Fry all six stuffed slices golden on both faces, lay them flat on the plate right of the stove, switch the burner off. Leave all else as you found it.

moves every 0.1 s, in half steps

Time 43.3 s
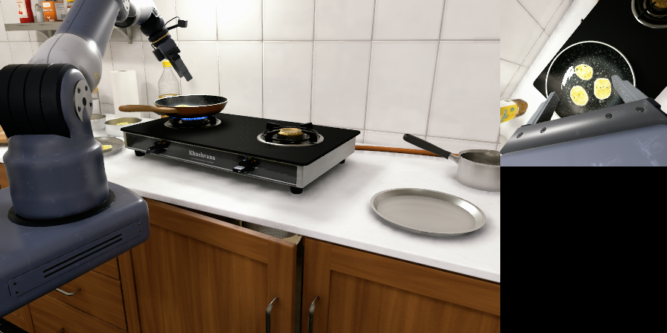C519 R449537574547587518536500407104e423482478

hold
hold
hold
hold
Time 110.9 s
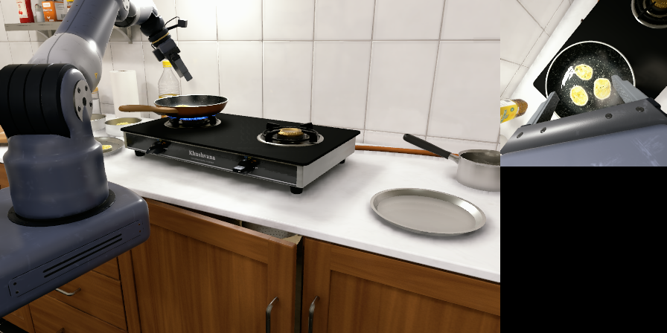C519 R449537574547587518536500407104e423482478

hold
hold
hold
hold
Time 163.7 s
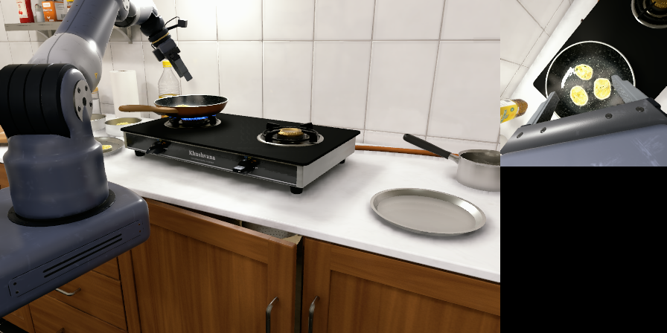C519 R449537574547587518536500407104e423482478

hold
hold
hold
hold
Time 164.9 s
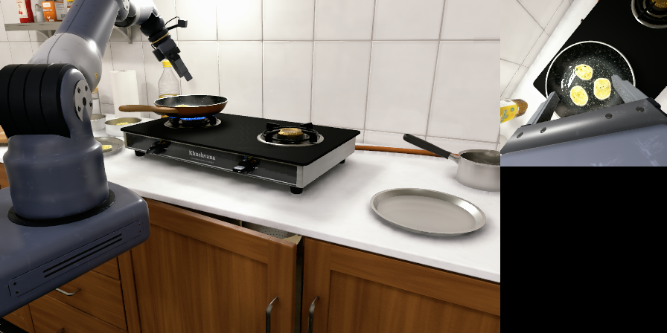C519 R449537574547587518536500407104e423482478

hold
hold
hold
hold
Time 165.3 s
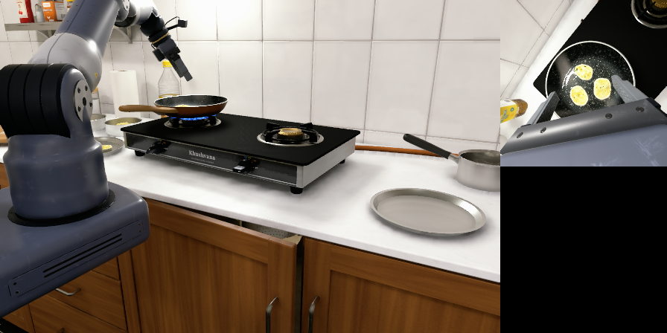C519 R449537574547587518536500407104e423482478

hold
hold
hold
hold
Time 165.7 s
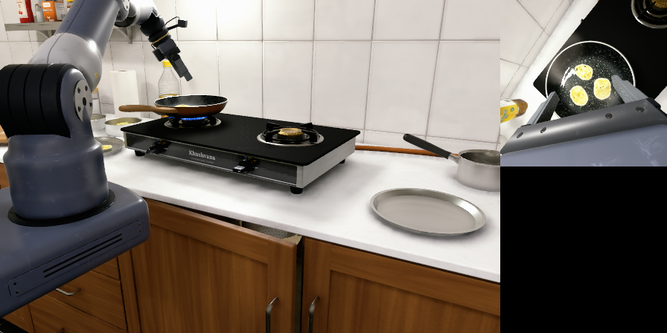C519 R449537574547587518536500407104e423482478

hold
hold
hold
hold
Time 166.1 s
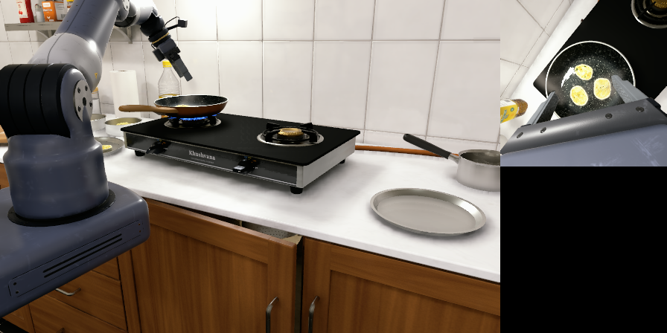C519 R449537574547587518536500407104e423482478

hold
hold
hold
hold
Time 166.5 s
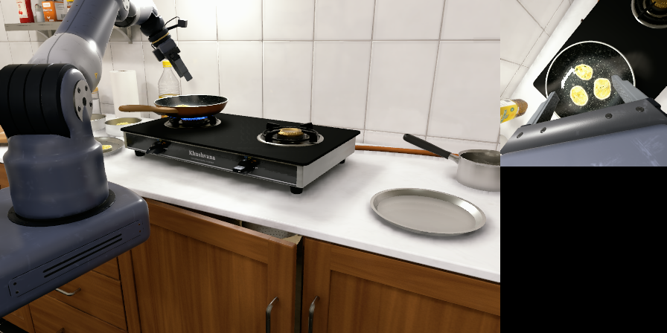C519 R449537574547587518536500407104e423482478

hold
hold
hold
hold
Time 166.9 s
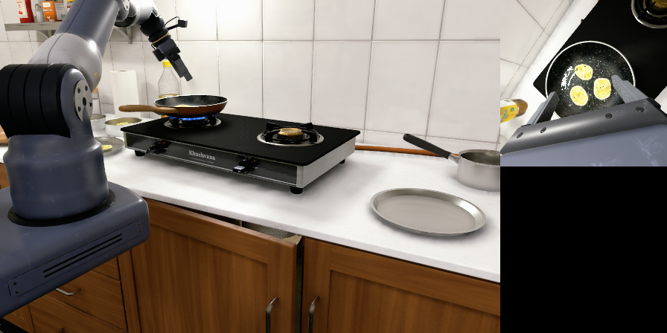C519 R449537574547587518536500407104e423482478

hold
hold
hold
hold
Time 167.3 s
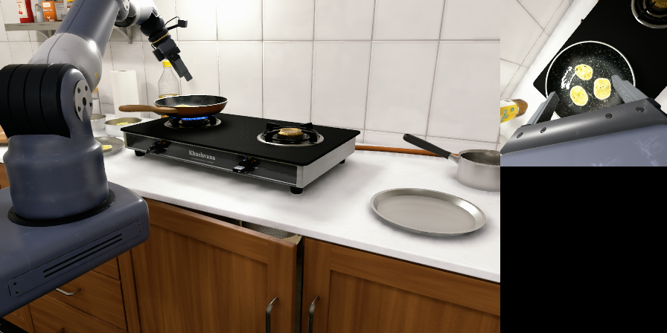C519 R449537574547587518536500407104e423482478

hold
hold
hold
hold
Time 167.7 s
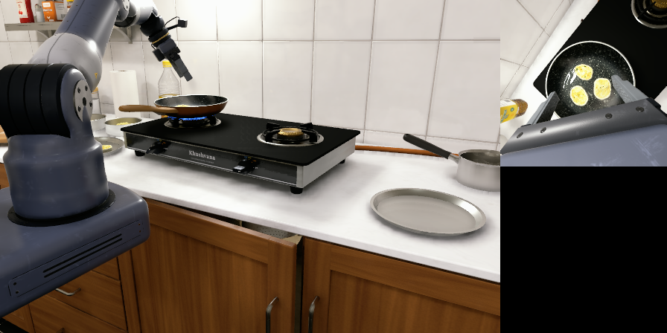C519 R449537574547587518536500407104e423482478

hold
hold
hold
hold
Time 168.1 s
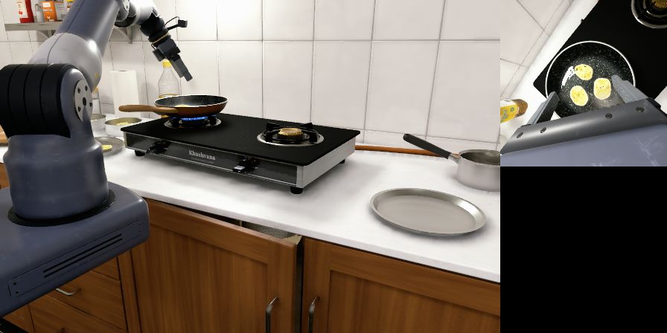C519 R449537574547587518536500407104e423482478

hold
hold
hold
hold
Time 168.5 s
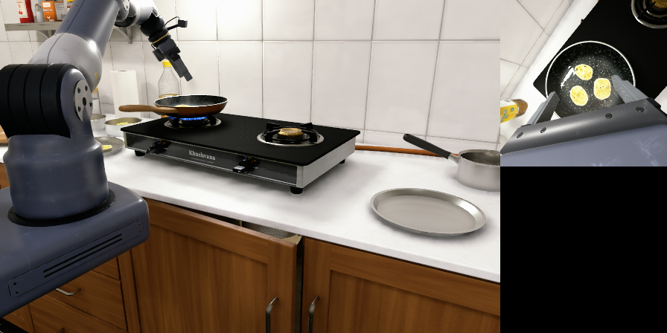C519 R449537574547587518536500407104e423482478

hold
hold
hold
hold
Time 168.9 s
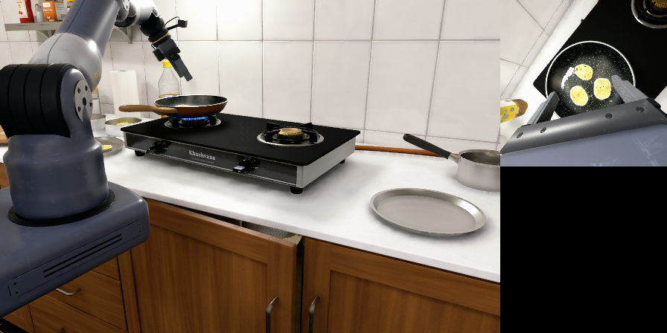C519 R449537574547587518536500407104e423482478

hold
hold
hold
hold
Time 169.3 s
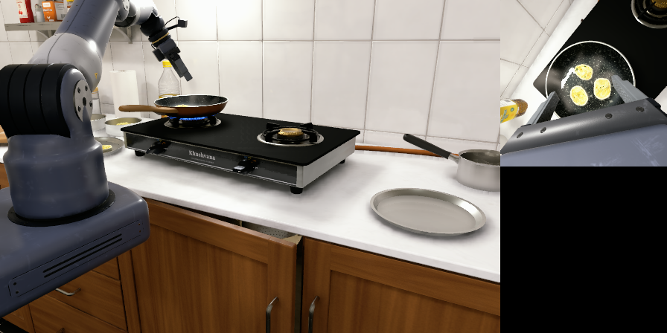C519 R449537574547587518536500407104e423482478

hold
hold
hold
hold
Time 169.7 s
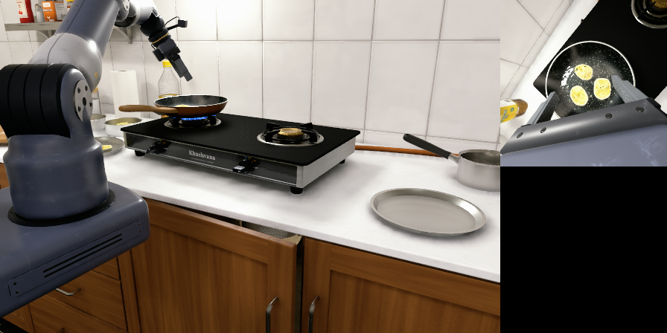C519 R449537574547587518536500407104e423482478

hold
hold
hold
hold
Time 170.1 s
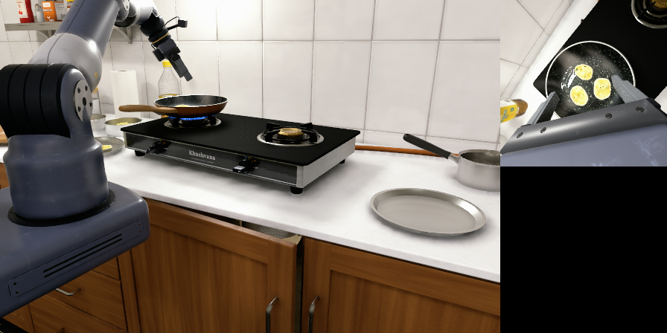C519 R449537574547587518536500407104e423482478

hold
hold
hold
hold
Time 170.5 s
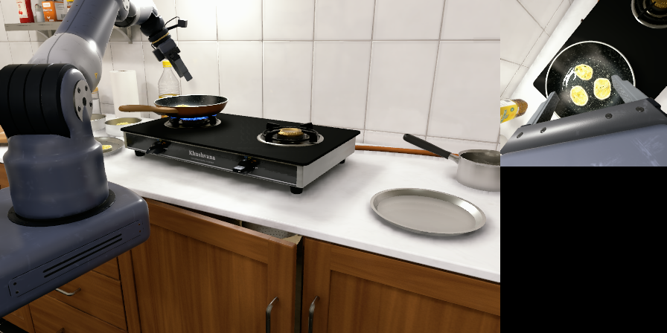C519 R449537574547587518536500407104e423482478

hold
hold
hold
hold
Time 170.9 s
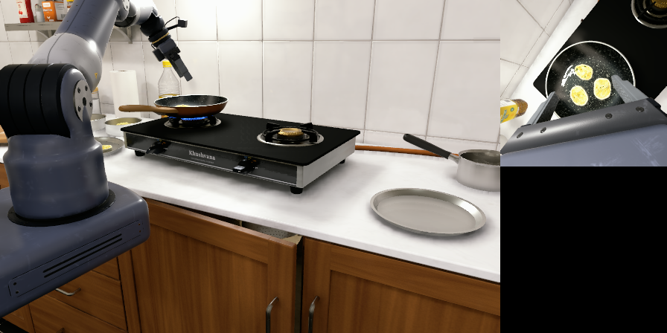C519 R449537574547587518536500407104e423482478

hold
hold
hold
hold
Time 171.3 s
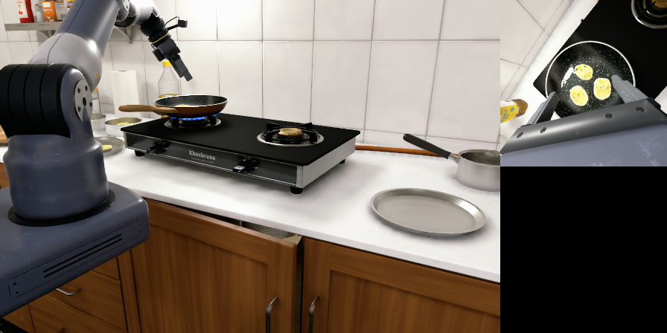C519 R449537574547587518536500407104e423482478

hold
hold
hold
hold
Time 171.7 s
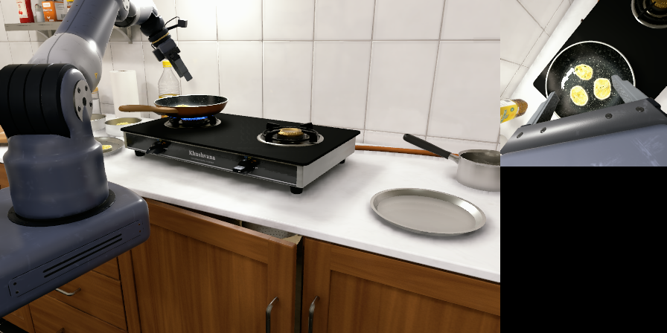C519 R449537574547587518536500407104e423482478

hold
hold
hold
hold
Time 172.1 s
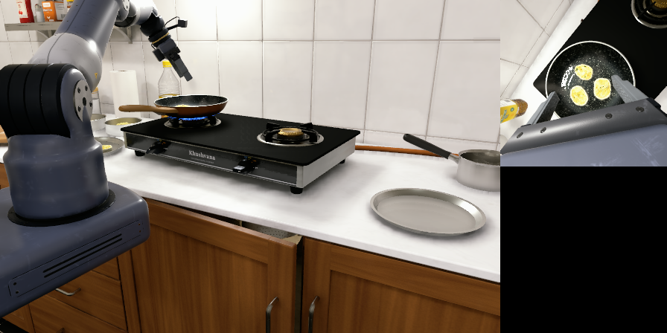C519 R449537574547587518536500407104e423482478

hold
hold
hold
hold
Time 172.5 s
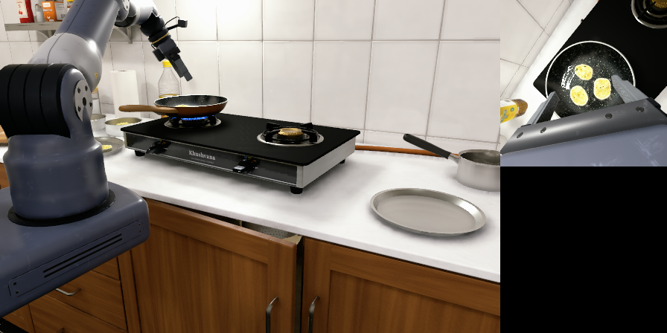C519 R449537574547587518536500407104e423482478

hold
hold
hold
hold
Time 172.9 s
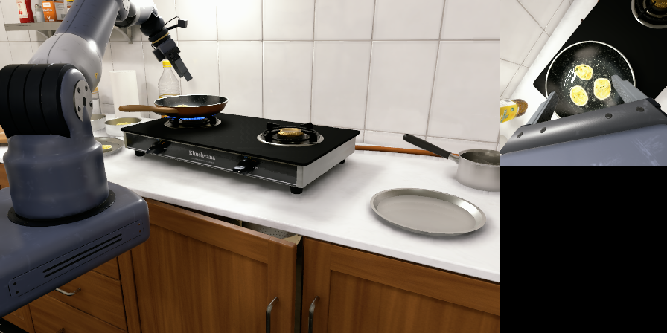C519 R449537574547587518536500407104e423482478

hold
hold
hold
hold
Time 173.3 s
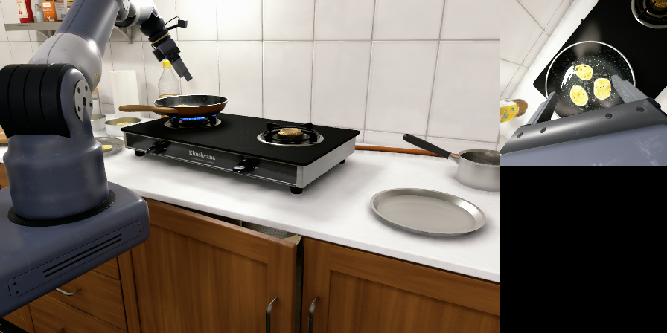C519 R449537574547587518536500407104e423482478

hold
hold
hold
hold
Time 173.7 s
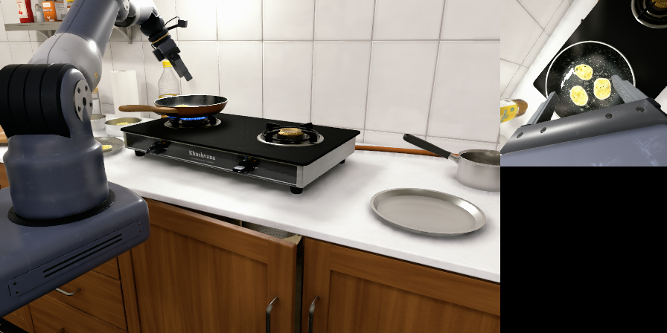C519 R449537574547587518536500407104e423482478

hold
hold
hold
hold
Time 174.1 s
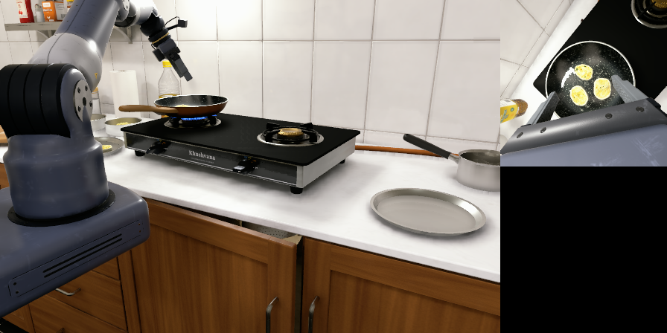C519 R449537574547587518536500407104e423482478

hold
hold
hold
hold
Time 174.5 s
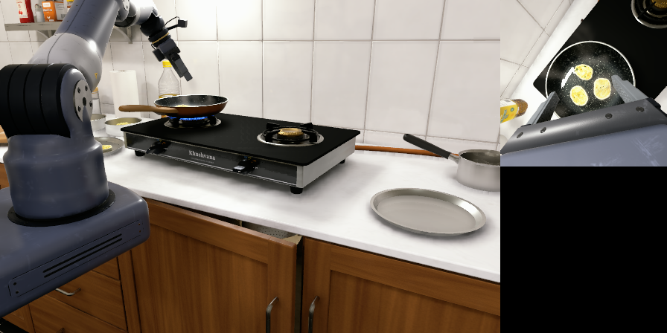C519 R449537574547587518536500407104e423482478

hold
hold
hold
hold
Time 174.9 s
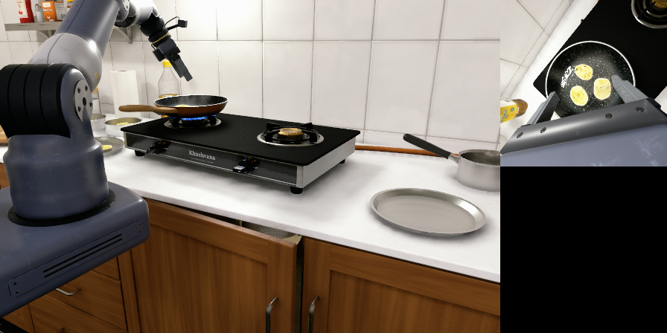C519 R449537574547587518536500407104e423482478

hold
hold
hold
hold
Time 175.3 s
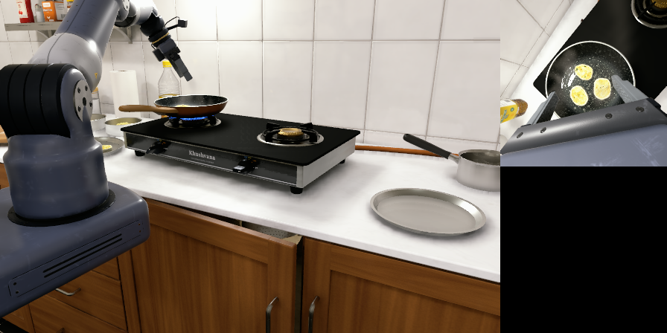C519 R449537574547587518536500407104e423482478

hold
hold
hold
hold
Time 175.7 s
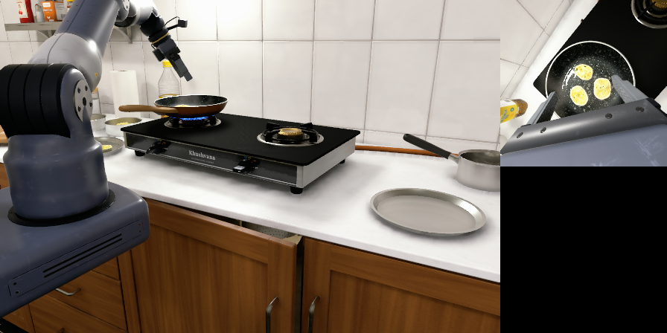C519 R449537574547587518536500407104e423482478

hold
hold
hold
hold
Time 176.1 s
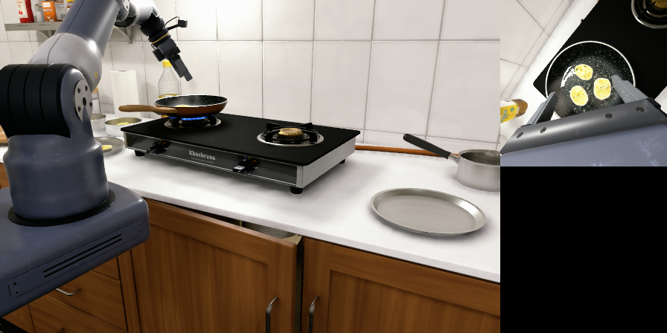C519 R449537574547587518536500407104e423482478

hold
hold
hold
hold
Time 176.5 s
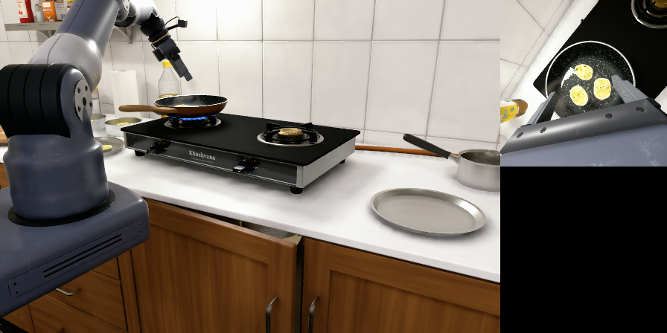C519 R449537574547587518536500407104e423482478

hold
hold
hold
hold
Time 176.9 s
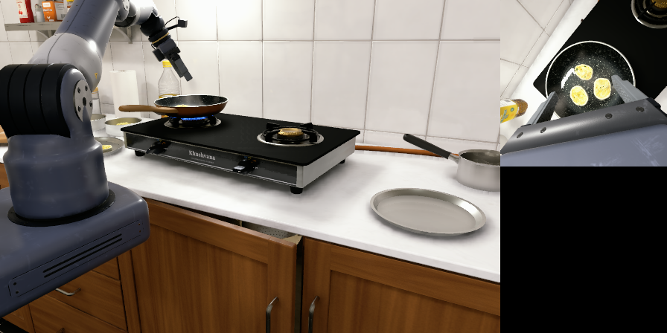C519 R449537574547587518536500407104e423482478

hold
hold
hold
hold
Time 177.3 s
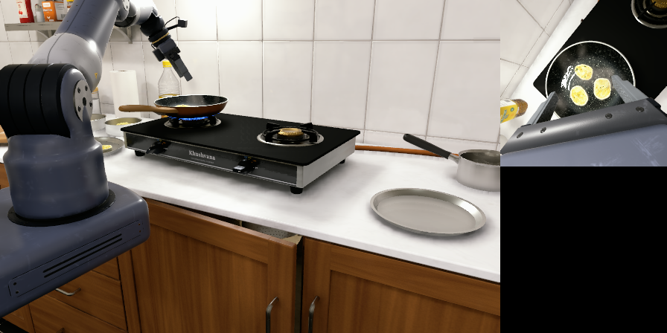C519 R449537574547587518536500407104e423482478

hold
hold
hold
hold
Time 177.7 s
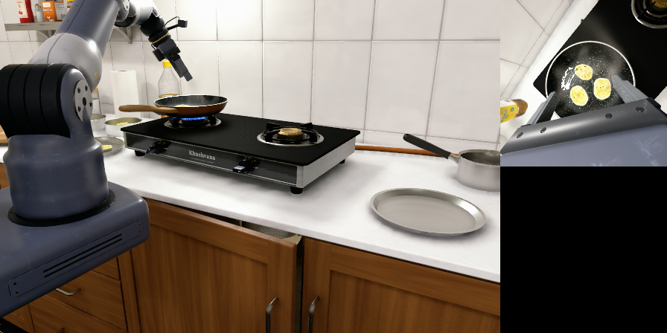C519 R449537574547587518536500407104e423482478

hold
hold
hold
hold
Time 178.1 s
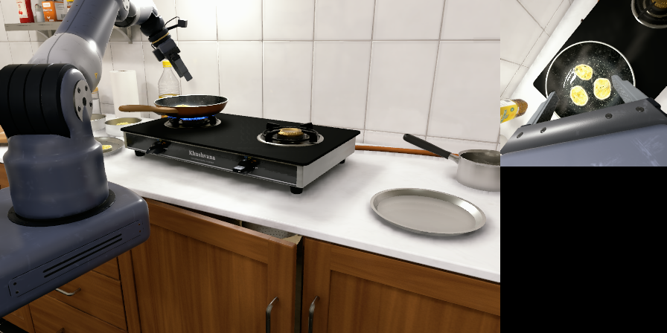C519 R449537574547587518536500407104e423482478

hold
hold
hold
hold
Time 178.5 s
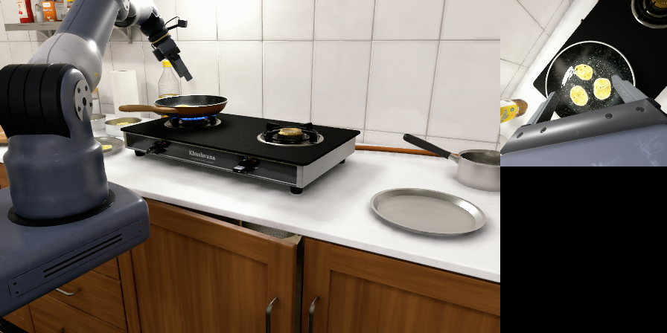C519 R449537574547587518536500407104e423482478

hold
hold
hold
hold
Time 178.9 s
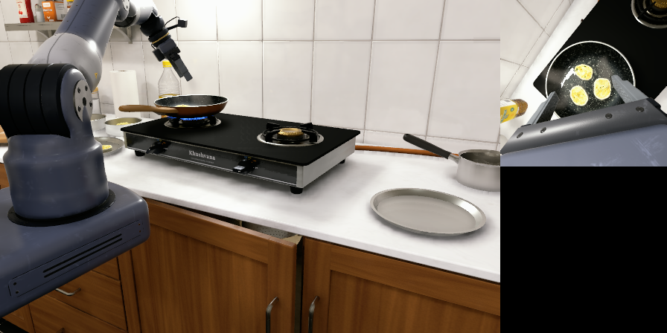C519 R449537574547587518536500407104e423482478

hold
hold
hold
hold
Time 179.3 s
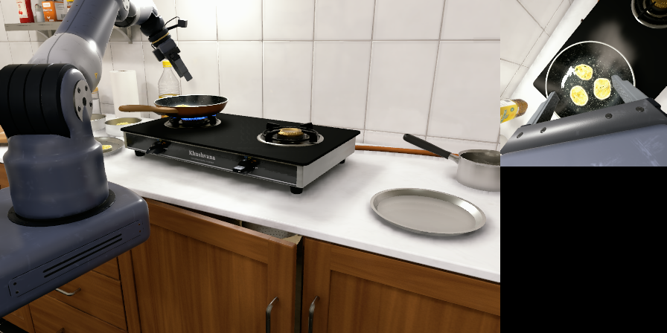C519 R449537574547587518536500407104e423482478

hold
hold
hold
hold
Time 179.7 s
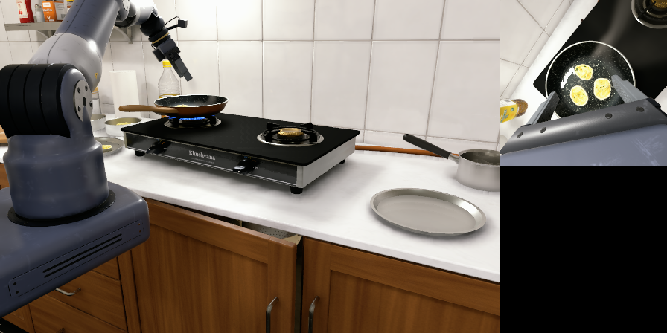C519 R449537574547587518536500407104e423482478

hold
hold
hold
hold
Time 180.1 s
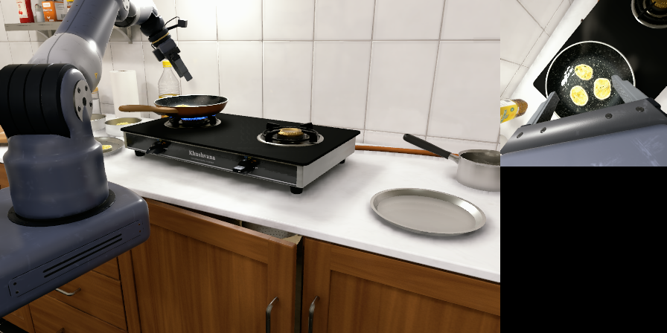C519 R449537574547587518536500407104e423482478

hold
hold
hold
hold
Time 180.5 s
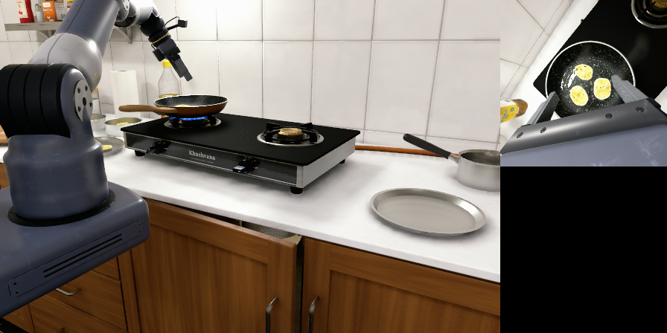C519 R449537574547587518536500407104e423482478

hold
hold
hold
hold
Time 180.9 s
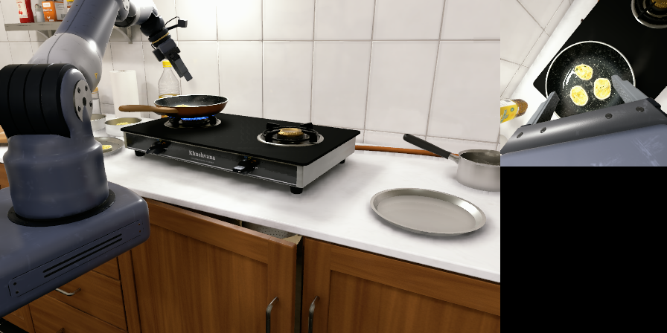C519 R449537574547587518536500407104e423482478

hold
hold
hold
hold
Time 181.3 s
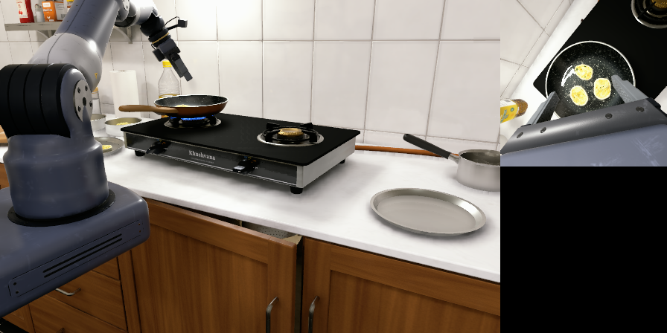C519 R449537574547587518536500407104e423482478

hold
hold
hold
hold
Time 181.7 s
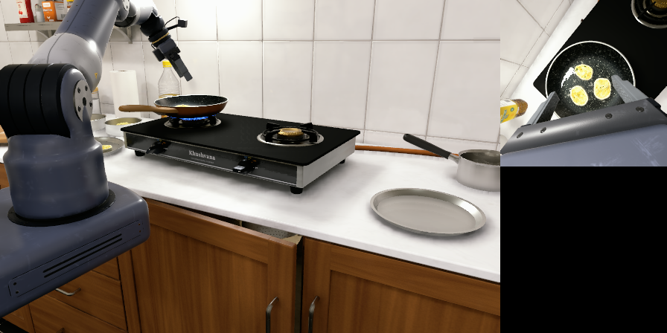C519 R449537574547587518536500407104e423482478

hold
hold
hold
hold
